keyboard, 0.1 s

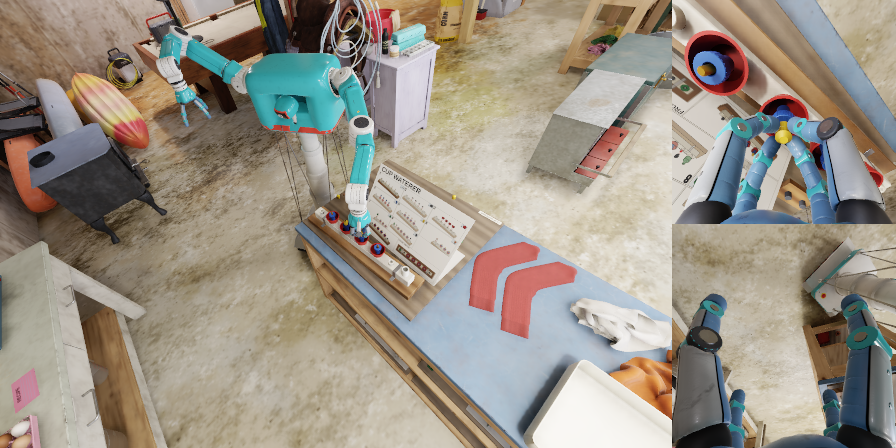R -739 613 1201, 1 100 -2, 94 -1 -34, 126, tips 0 -73 123, 72 0 123, 0 72 123, -72 0 123. L -24 880 649, -1 100 0, -75 -1 -66, 15, tips 0 14 123, 15 0 123, 0 -14 123, -13 0 123. Base. Camera 1849, -11 78 62, 99 14 0

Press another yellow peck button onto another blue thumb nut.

L> r10 w1 z6 thumb 0 2 0 index 2 0 0 middle 0 -2 0 ring -2 0 0
